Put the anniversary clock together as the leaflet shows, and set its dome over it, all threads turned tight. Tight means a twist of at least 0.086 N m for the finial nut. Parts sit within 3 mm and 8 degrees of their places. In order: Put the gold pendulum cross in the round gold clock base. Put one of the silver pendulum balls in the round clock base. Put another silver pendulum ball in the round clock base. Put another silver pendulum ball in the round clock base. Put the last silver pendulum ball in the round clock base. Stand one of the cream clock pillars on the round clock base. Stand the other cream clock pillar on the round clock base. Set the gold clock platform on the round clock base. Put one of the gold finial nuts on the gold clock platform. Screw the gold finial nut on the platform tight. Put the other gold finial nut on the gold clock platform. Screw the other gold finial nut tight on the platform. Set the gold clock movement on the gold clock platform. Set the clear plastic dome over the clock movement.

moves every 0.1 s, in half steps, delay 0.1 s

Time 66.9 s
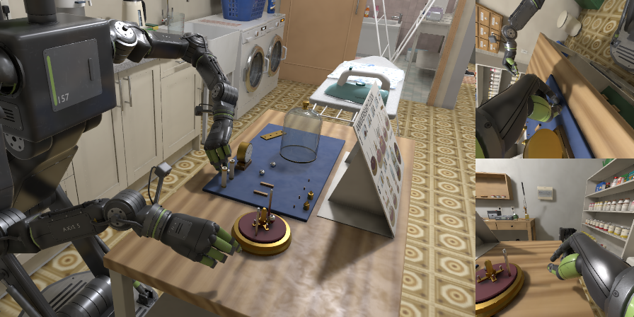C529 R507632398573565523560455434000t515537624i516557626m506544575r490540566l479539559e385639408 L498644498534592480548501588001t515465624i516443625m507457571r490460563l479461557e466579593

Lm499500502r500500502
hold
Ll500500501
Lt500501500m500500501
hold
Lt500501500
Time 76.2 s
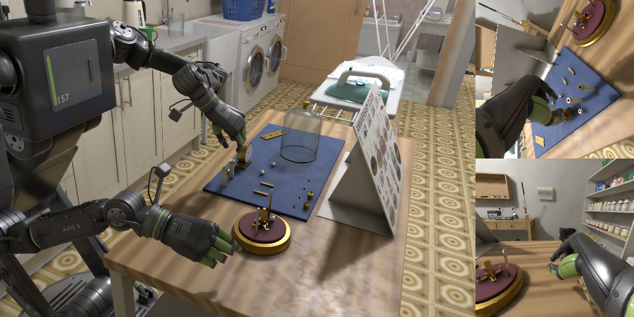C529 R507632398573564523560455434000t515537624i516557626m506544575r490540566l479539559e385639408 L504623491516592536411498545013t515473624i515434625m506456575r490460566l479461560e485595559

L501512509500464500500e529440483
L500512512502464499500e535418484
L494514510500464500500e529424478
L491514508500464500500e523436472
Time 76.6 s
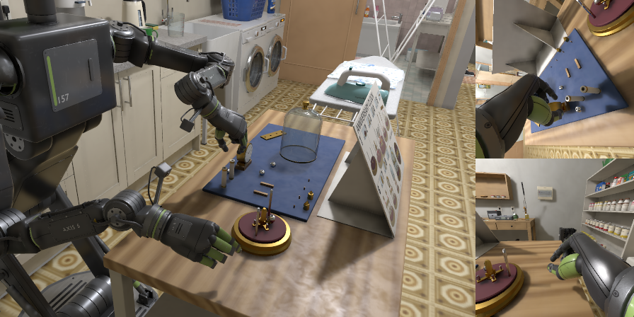C529 R507632398573565523560455434000t515537624i516557626m506544575r490540566l479539559e385639408 L504627494506591540402498519013t515473624i515434625m506456575r490460566l479461560e490586555

L488514507500462500500e519444470
L490514506500462500500e515456466
L489516504500464500500e511468468
L489518504500464500500e508476467
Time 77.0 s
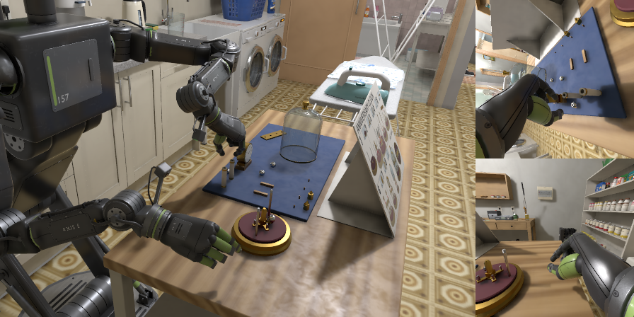C529 R507632398573564523560455434000t515537624i516557626m506544575r490540566l479539559e385639408 L502630495494591541400498490013t515473624i515434625m506456575r490460566l479461560e494573548

L490520503500464500500e506486471
L492522502500464500500e504496472
L494524501500468500500e503502473
L496522500500474500500e502502480
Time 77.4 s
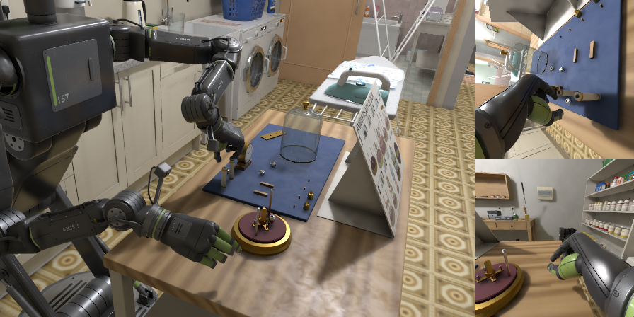C529 R507632398573565523560455434000t515537624i516557626m506544575r490540566l479539559e385639408 L500636496484591538407498464013t515473624i515434625m506456575r490460566l479461560e496570542

L497516499500484500500e502498487
L498512501500492500500e501496495
hold
hold
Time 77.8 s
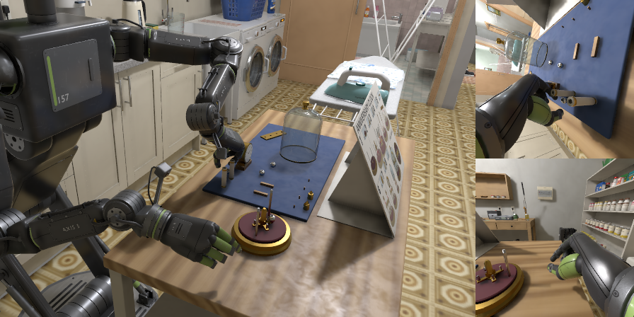C529 R507632398573564523560455434000t515537624i516557626m506544575r490540566l479539559e385639408 L499639496480591536411498454013t515473624i515434625m506456575r490460566l479461560e496570539

hold
L500500500
L503502501e501494497
L505504501e501488495
L505504501499500498500e501486495
L504506502e501492497
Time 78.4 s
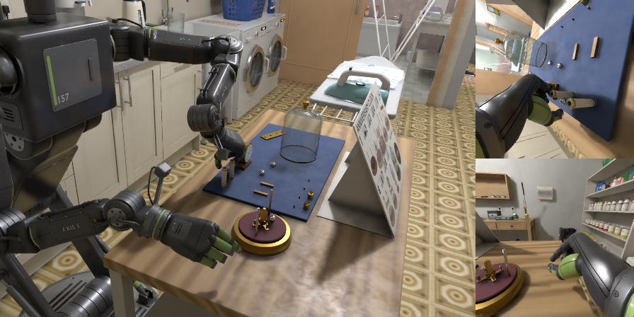C529 R507632398573565523560455434000t515537624i516557626m506544575r490540566l479539559e385638408 L500640496480591536411498454013t515473624i515434625m506456575r490460566l479461560e496569538

L504506502e500492493
L503506501e501486495
L503508501e501488490
L500508500e500494493
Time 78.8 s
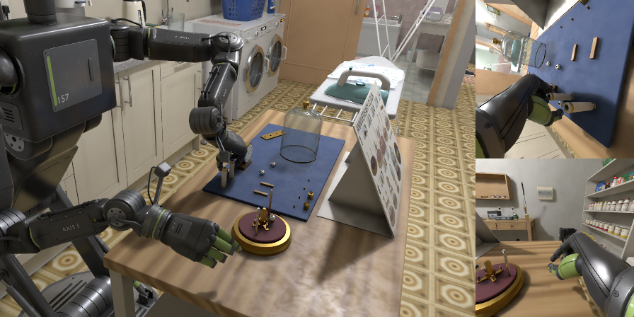C529 R507632398573564523560455434000t515537624i516557626m506544575r490540566l479539559e385639408 L502642496480591536411499454013t515473624i515434625m506456575r490460566l479461560e496566537

L500506500e501492495
L498508501e500492493
L498508501e501494490
L500506500e501494490
